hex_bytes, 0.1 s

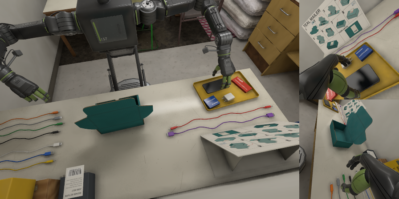R -555 584 391, 0 100 0, 89 1 -45, 49, tips 15 15 125, 24 79 125, 6 79 126, -10 40 66, -22 39 59. L 361 686 536, 0 100 -3, -29 3 96, 84, tips 15 3 125, 24 -96 126, 7 -96 126, -10 -40 66, -21 -39 60. Base. Camera 755, -4 85 52, 100 5 0

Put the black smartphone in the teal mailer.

8008008008008008007AC8008008008008008008008008008008008008008008007E280280A800800800209800800800800800800800800800800800800800800800800800800
